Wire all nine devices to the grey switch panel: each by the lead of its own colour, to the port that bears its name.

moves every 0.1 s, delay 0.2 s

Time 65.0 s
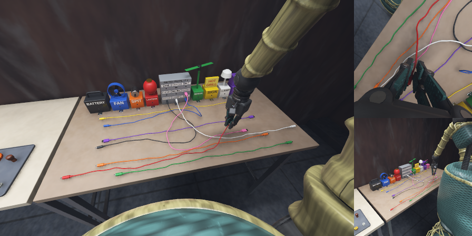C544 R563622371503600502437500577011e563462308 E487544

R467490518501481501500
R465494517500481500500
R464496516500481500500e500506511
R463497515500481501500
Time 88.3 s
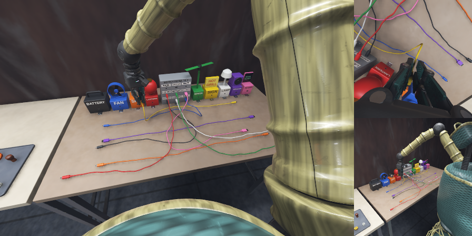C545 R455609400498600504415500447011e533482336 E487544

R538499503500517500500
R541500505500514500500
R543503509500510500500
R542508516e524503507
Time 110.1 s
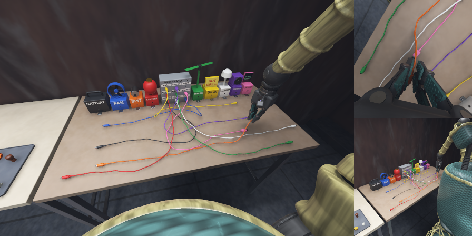C544 R595623382501600500441500581011e588469312 E487544

R470484515500482500500
R468486515501481500500
R467488513501481500500
R465489512501481500500
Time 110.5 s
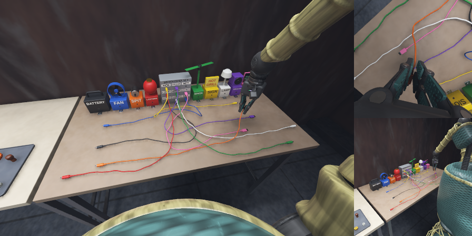C545 R583616389502600501421500561011e586467310 E487544

R465491511501482500500e500502504
R465493511500482500500
R464494510500482501500
R463495510501481501500
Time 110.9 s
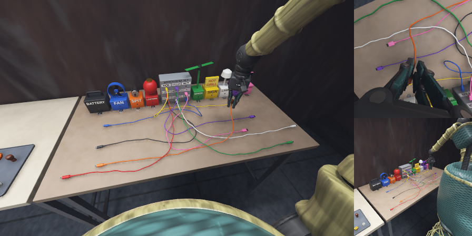C544 R568611395502600503407501536011e584467311 E487544

R462496509501481500500
R463497509501482500500
R463498510501482501500
R463500510501482501500e499509515
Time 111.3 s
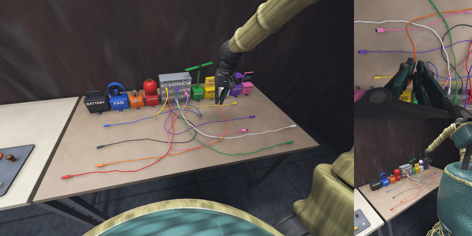C544 R552609399501600504400501509011e582469315 E487544

R461501513501485501500
R459503517500489501500
R459507522500494500500
R463511526
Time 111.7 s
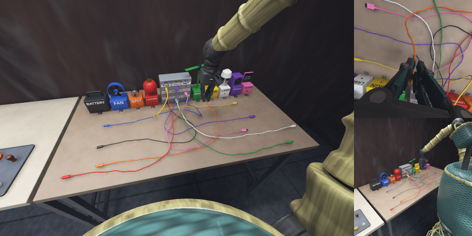C544 R535609405499600505401500484011e579472321 E487544

R474513526
R485514523501500501500
R495509514
hold
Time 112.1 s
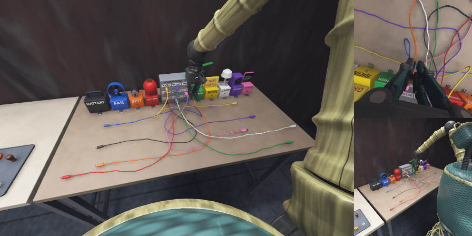C545 R522614415500600504402501481011e568478332 E487544

hold
R500499499
hold
R498500508
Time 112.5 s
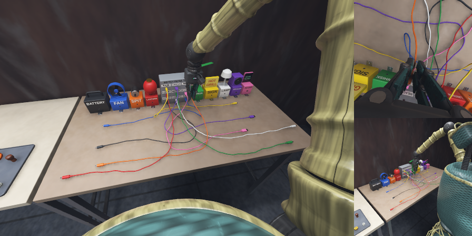C544 R521616418499600506402500481011e567480336 E487544

R493499522e497512514
R490499530e495516518
R492501527e495514515
R495500518
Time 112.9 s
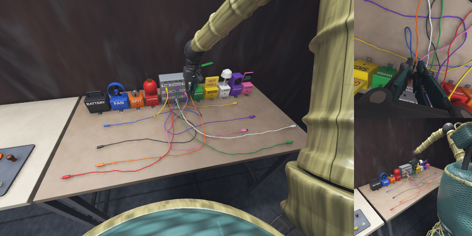C544 R519615424499600505402500481011e566483338 E487544

R498499509
R498499506
R498500505
R499500504
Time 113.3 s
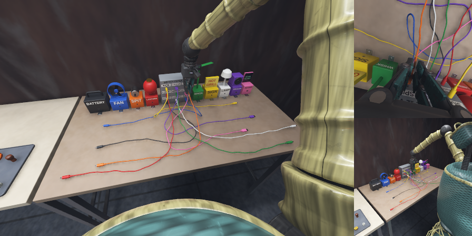C544 R517615431499600505402500481011e564487343 E487544

hold
hold
R499500504504500501500
R498499506507500501500
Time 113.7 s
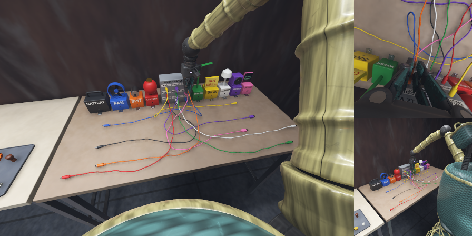C544 R517615432499600505402500481011e564488344 E487544

R498498508507500501500
R497497511506500501500
hold
hold
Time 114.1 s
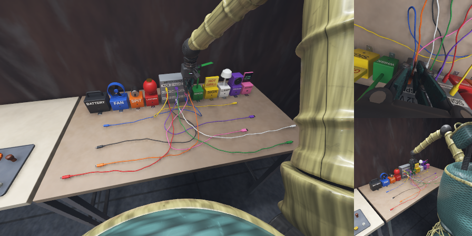C544 R517616434498599511402500481011e563487343 E487544

R499498502
R500499498
hold
R500498498
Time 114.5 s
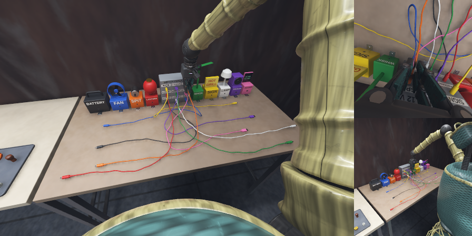C545 R517616434498599513402500481011e563486342 E487544

hold
hold
R500499499
hold
hold
R500499499
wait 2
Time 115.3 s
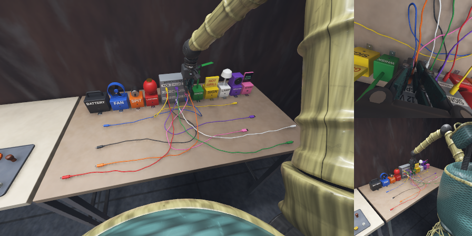C545 R517616433497599514402500481011e563485342 E487544

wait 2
R500499499500500500535
hold
R499498499
hold
R500497498
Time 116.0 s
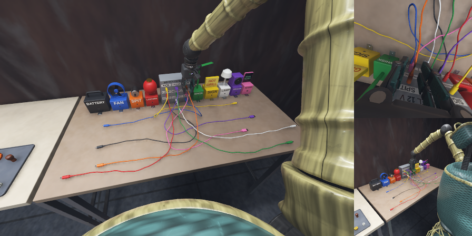C544 R517616433497599514402500481045e563485342 E487544

R502489492
R504481482500499500500
R505479468500496500500
R504483457499492500500
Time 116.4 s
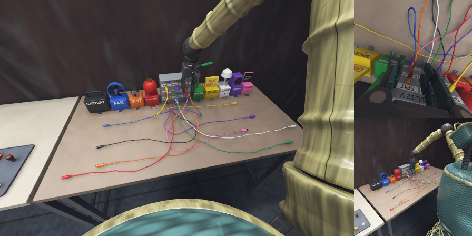C545 R517612431497599514402500481046e563484339 E487544

R494492453499487500500
R481499453498483499500e510489484
R468505458498481499500e501495494
R460509463498481499500e492500501
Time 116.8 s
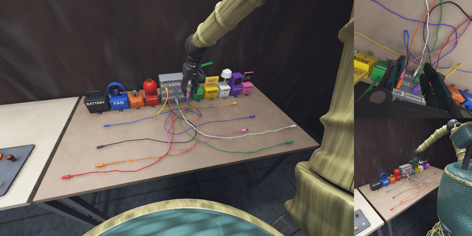C544 R516607413495599513406500466046e569475328 E487544

R456512468498482499500
R454513470498482499500
R453513472498481500500
R453513474499481500500
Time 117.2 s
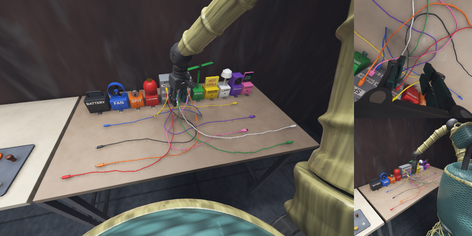C544 R499611397494599509419501441046e566474327 E487544

R452513478499482500500
R449513481499482499500e475514518
R448512487499482499500e474517521
R448513493499482500500e471519521
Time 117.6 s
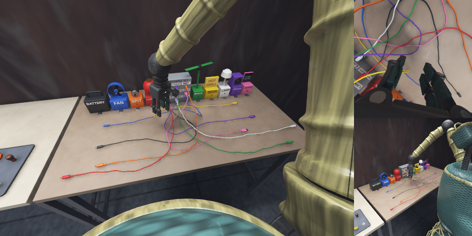C544 R478617387494600506438501421046e554476332 E487544

R447513498499481500500
R446512502499481499500
R447512506499482499500
R448512507500482500500
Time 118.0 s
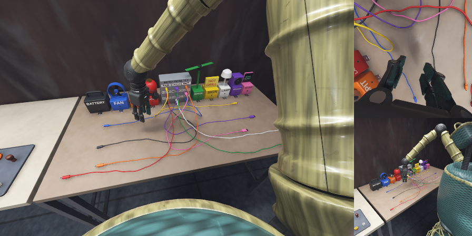C544 R455622384494600503463501407046e541485341 E487544

R448512508500482500500e469532519
R447511509500482500500e468534518
R448511509500482499500e466533515
R450511508501483499500e465531511
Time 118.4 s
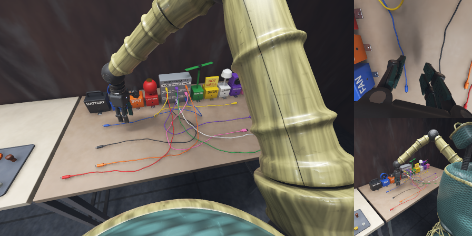C544 R432627388496600500490500401046e526497350 E487544

R457510506501488500500e469527507
R466508505501494501500e476521504
R482503503501497501500e487510501
R495500501
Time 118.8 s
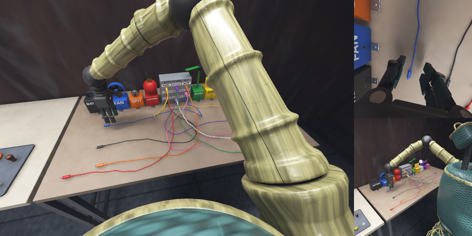C544 R412632391497600499511500401046e512512355 E487544

hold
R501500500
hold
hold
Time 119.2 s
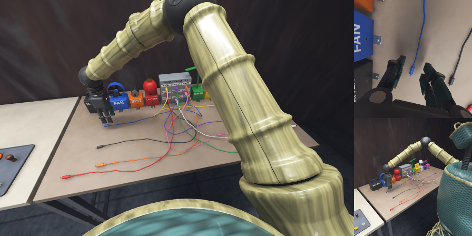C544 R409632391497600500513501401046e508514355 E487544

R501500500
hold
hold
R500502500500500500478
R499510499
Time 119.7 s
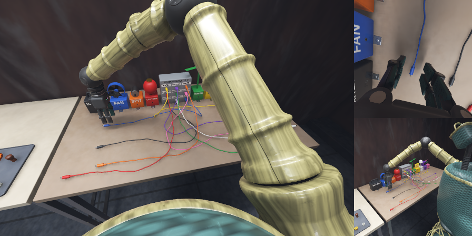C544 R409632391497600500513501401046e508514355 E487544

R499520498500499500500
R499524498500498500500
R499521498
R500516499
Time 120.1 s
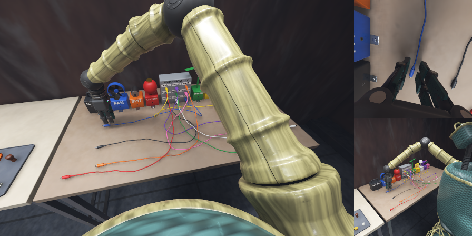C544 R409637391497600500513501401024e507516356 E487544

R500511499
R500506500
hold
hold
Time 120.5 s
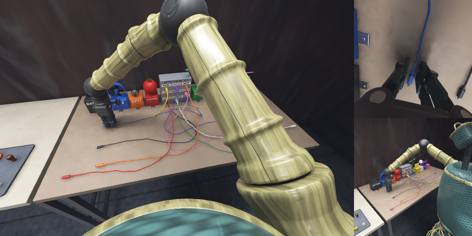C544 R409644391497600500515501401024e505520357 E487544

R500502500500500500476
hold
hold
hold
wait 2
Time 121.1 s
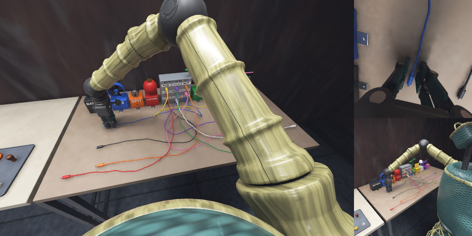C544 R409644391497600500515500401024e504520357 E487544

R500501500
hold
R500498500500503500500
R500492500500510500500
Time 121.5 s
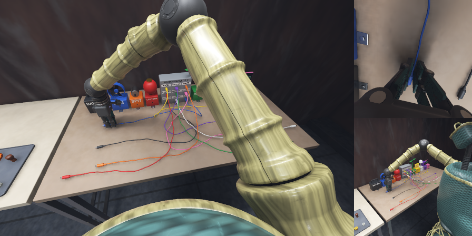C544 R409644391497600500515500401011e504520357 E487544

R500488500500515500500
R501487499500517500500e499488492
R502488499500518500500e499488492
R502489500500518500500
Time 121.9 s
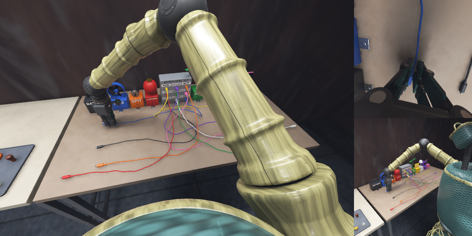C544 R409642391497600500502500400011e504517355 E487544

R502489499500518500500
R503489498500519500500
R505490499500519500500
R506490499500518500500
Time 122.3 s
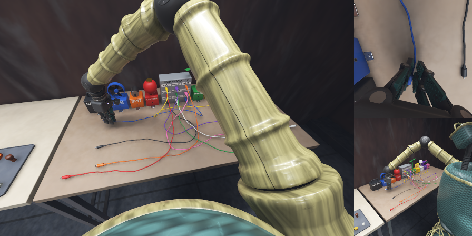C544 R410637390497600501475500403011e503511351 E487544

R506492497500518500500
R507492497500518500500
R509494497500518500500
R510495497500518500500e500489491
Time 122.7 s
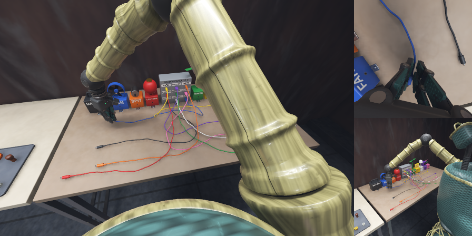C545 R412633390497600502448500414011e501505345 E487544

R510497498500519500500
R510498499500519500500
R509501500500518499500
R507503504500518500500
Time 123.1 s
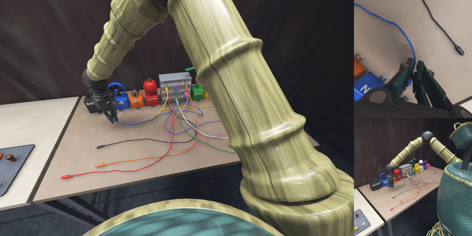C545 R416631388497600503427500432011e501500341 E487544

R505505507500518500500
R503506508500518500500
R501506508500518500500
R500506509500518500500e496507504
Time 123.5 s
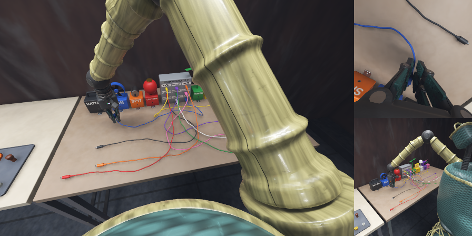C544 R420632390499600504411500455011e498498337 E487544

R499509513500514500500e501512512
R498514520500507500500e500518516
R497513518
R498507509
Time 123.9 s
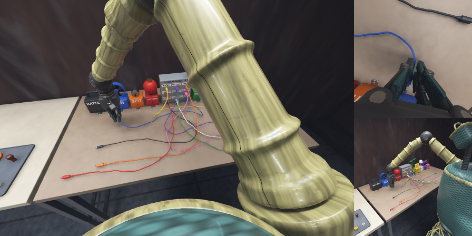C544 R420635394500600504402500479011e495501339 E487544

hold
hold
hold
R494500514
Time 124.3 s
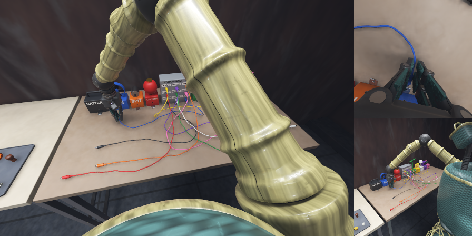C544 R419639399500600504402500480011e495506342 E487544

R490500527
R491501528
R495501521
R497499514
